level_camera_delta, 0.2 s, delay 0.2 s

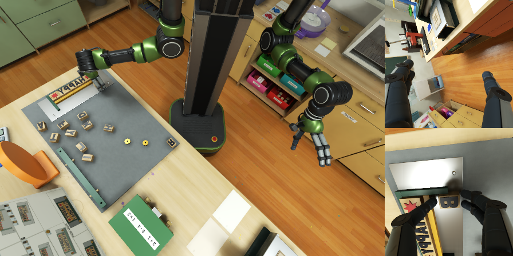R -409 833 603, 0 100 3, 72 2 -70, 45, tips 0 -31 145, 12 30 147, -12 31 147. L 494 618 194, 15 62 -77, -11 78 61, 126, tips 0 75 145, 12 -74 147, -12 -74 147. Base. Camera 869, 10 91 41, 99 -10 0

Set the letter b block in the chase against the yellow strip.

R496494503518500522501t500500500i500500500m500500500 L500500500500500500500i500500500m500500500 B500500500
